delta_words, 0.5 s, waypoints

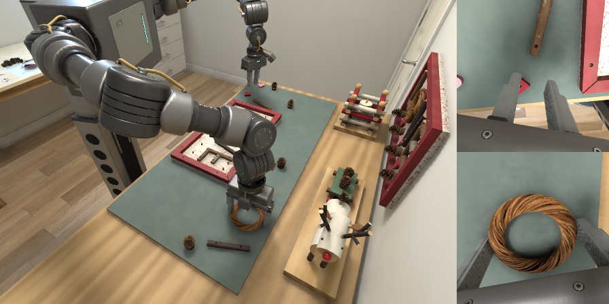R 56 602 399, 0 100 0, 89 0 -45, 99. L 111 527 1046, 0 100 0, -78 0 -63, 29. Base. Camera 630, 0 68 74, 100 0 0

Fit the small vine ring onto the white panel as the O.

R up 27 away 4 close 10 L right 0 B500500500
